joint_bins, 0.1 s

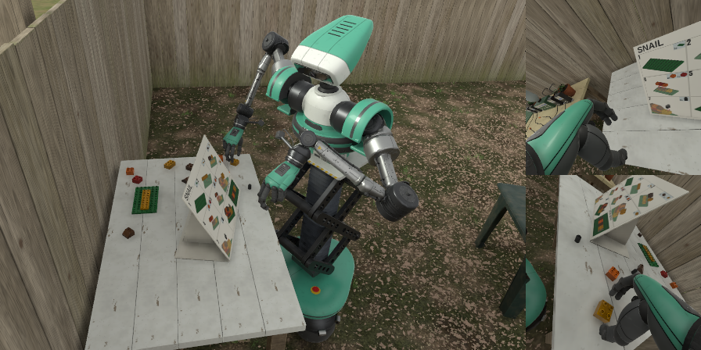R joints 57 131 -112 137 8 5 50, 184 -391 41, 1 0 -100, 93 37 1, 53, tips 15 13 124, 24 80 125, 6 81 125, -10 40 66, -22 39 60. L joints 56 56 -35 131 52 -98 53, 462 192 264, 0 0 -100, -100 0 0, 53, tips 15 -13 124, 24 -81 126, 6 -81 125, -10 -40 66, -21 -39 60. Torso joints 231. Base. Camera 1129 892 1001, -55 -63 -55, -77 63 5

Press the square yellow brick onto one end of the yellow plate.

128 128 128 128 128 128 128 140 128 128 128 128 128 128 128 128 128 128 128 128 128 128 128 128 128 128 128 128 128 128 140 128 128 128 128 128 128 128 128 128 128 128 128 128 128 128 128 128 128 128
